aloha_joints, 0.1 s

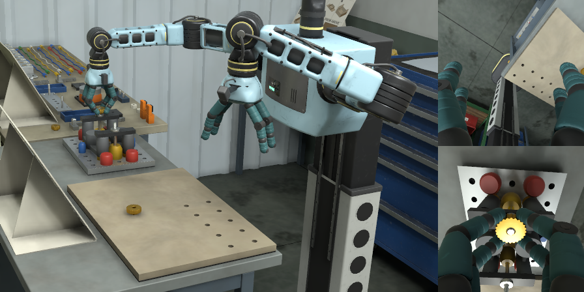R joints 56 83 -58 77 -93 87 -10, 425 -570 130, 0 1 -100, -100 -5 0, 12, tips 19 -14 130, 19 14 130, -19 14 131, -19 -15 130. L joints 116 66 -91 103 106 -110 164, 433 316 335, 0 0 -100, 57 -82 0, 112, tips 19 66 131, 19 -66 131, -19 -66 131, -19 66 131. Torso joints 758. Base. Camera 1139 1526 831, -45 -82 -35, -88 46 5
[2.021, 1.152, -1.583, 1.789, 1.846, -1.915, 2.857, 1.00, 0.019, 0.066, 0.131, 0.019, -0.066, 0.131, -0.019, -0.066, 0.131, -0.019, 0.066, 0.131, 0.970, 1.452, -1.004, 1.347, -1.624, 1.522, -0.172, 0.11, 0.019, -0.014, 0.130, 0.019, 0.014, 0.130, -0.019, 0.014, 0.131, -0.019, -0.015, 0.130, 0.758, 0.000, 0.000, 0.000]

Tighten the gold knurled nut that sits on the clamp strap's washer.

[2.020, 1.151, -1.584, 1.788, 1.846, -1.914, 2.857, 1.00, 0.019, 0.066, 0.131, 0.019, -0.066, 0.131, -0.019, -0.066, 0.131, -0.019, 0.066, 0.131, 0.961, 1.449, -0.989, 1.347, -1.629, 1.525, 0.476, 0.00, 0.018, 0.000, 0.124, 0.019, -0.007, 0.120, -0.019, -0.009, 0.120, -0.019, 0.006, 0.120, 0.758, 0.000, 0.000, 0.000]
